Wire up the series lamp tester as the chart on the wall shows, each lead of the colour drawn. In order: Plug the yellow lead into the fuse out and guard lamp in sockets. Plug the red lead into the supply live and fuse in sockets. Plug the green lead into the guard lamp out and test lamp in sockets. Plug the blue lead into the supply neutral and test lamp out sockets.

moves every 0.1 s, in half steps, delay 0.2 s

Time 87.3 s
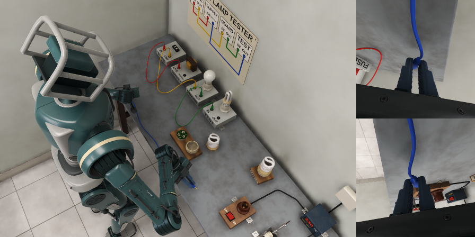C557 R526853391559573465559490580011e499800336 L446853519496573568402509484011e377820501

R506470518524520480500 L515468507505486468500
R506472518524520480500 L514472508505486468500
R507474516526518481500 L514474508505486468500
R508476514528518482500 L513476506504488467500
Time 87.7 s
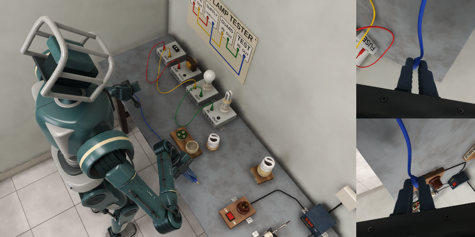C557 R528846394564570468567470568011e500800337 L449846521503571571408529475011e376821500

R505478515528518482500 L514476504502488466500
R504480516528518482500 L513478506499488467500
R507480516529516483500 L515478507497488466500
R507480516528516484500 L516480505497490466500e488502481
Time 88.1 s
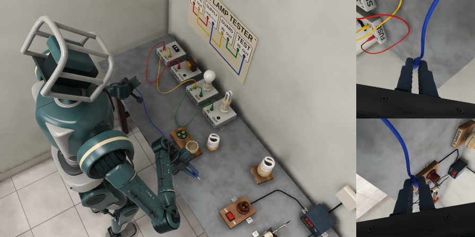C557 R529840398570566473569446548011e498802338 L453840522514566574423554466011e374821498

R507480516530516485500 L514480504496490467500
R504482516530516485500 L511482504495490466500
R504484516532516486500 L513482506492490467500
R506484518532514489500 L514484504490490466500
